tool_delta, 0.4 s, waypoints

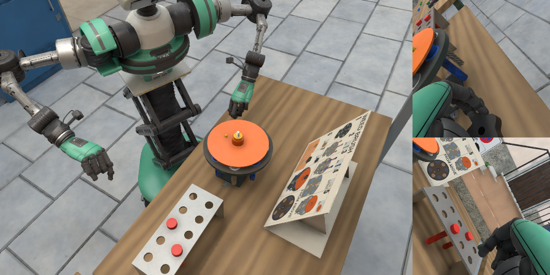R -341 714 483, 20 87 -45, 92 -32 -21, 27, tips 15 18 124, 15 76 125, 7 44 74, -10 40 66, -21 39 60. L 82 879 900, -1 100 -1, 53 2 85, 42, tips 15 -18 124, 24 -75 125, 6 -75 125, -10 -40 59, -21 -40 53. Base. Camera 966, -4 76 65, 100 5 0

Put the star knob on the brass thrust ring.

R500500500500500500501t500500500i500501500m500500499r500500500l500500500 L458471421499500429485t501480496i499511498m500510497r499499498l500499499
